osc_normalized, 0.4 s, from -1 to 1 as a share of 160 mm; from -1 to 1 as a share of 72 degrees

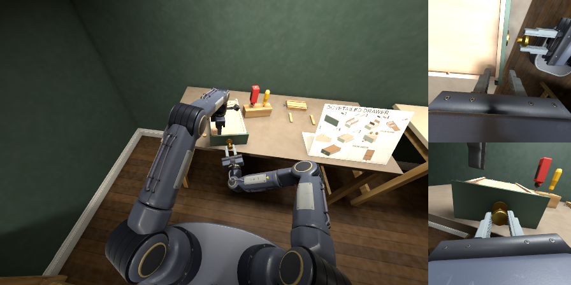R 609 15 849, 97 25 0, 24 -94 26, 30. L 656 90 938, 0 -1 -100, -97 -25 0, 36. Base. Camera 50 13 1583, 62 11 -78, 17 -99 0

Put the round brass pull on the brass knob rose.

[0.000, 0.000, 0.000, 0.000, 0.000, 0.000, 1.00, 0.005, 0.003, -0.168, 0.007, 0.001, 0.000, 0.35, 0.000, 0.000, 0.000]
